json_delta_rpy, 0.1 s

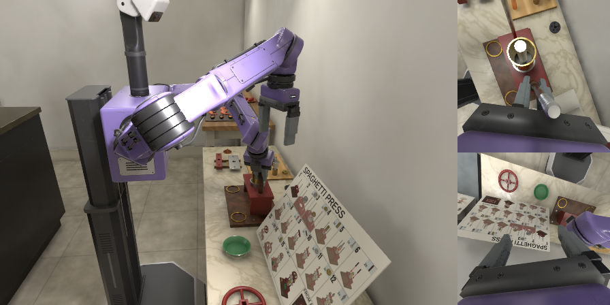R 438 -312 412, 0 0 -100, -41 91 0, 94. L 463 -104 172, 23 37 -90, 85 -52 0, 18. Base. Camera 229 -991 673, 12 90 -41, 99 -12 1

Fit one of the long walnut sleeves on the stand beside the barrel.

{"left": {"position": {"x": -0.3, "y": 0.3, "z": -0.2}, "grip": 0.35}}
